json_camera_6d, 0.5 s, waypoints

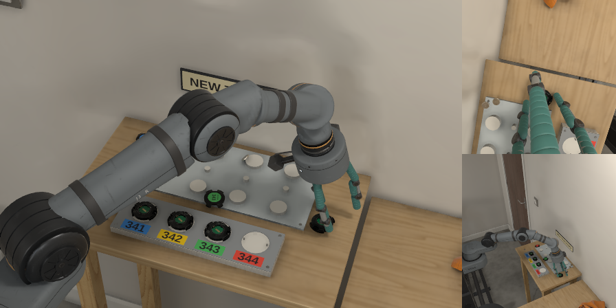R 212 112 1442, 26 66 70, 57 48 -66, 72. Base. Camera 1104, 1 -73 -69
{"arm": {"position": [0.212, 0.112, 1.442], "rotation": [0.775, -0.580, 0.252, 0.574, 0.479, -0.664], "gripper": 0.072}, "base": [0.000, 0.000, 0.000]}

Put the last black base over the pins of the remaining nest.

{"arm": {"position": [0.211, 0.120, 1.442], "rotation": [0.914, -0.398, 0.081, 0.307, 0.548, -0.778], "gripper": 0.072}, "base": [0.000, 0.000, 0.000]}
